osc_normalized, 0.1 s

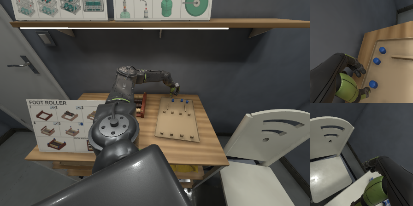R 454 -187 381, 0 0 -100, 100 0 0, 96, tips 15 -12 123, 21 106 124, 4 106 125, -13 107 122, -28 104 102. L 517 601 76, -1 0 -100, -99 -15 1, 31, tips 15 -24 124, 23 -70 125, 7 -70 125, -10 -41 66, -21 -39 59. Base. Head 62 42. Camera 61 76 600, 35 65 -67, 88 -47 0

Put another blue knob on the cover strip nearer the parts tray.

[0.000, 0.000, 0.000, 0.000, 0.000, 0.000, -1.00, 0.000, 0.000, 0.000, 0.000, 0.000, 0.000, 0.000, 0.000, 0.000, 0.000, 0.000, 0.000, 0.000, 0.000, 0.000, -0.003, 0.002, -0.041, -0.009, -0.010, 0.000, 0.35, 0.000, 0.000, 0.000, 0.000, 0.000, 0.000, 0.000, 0.000, 0.000, 0.000, 0.000, 0.000, 0.000, 0.000, 0.000, 0.000, 0.000, 0.000, 0.000, 0.000]
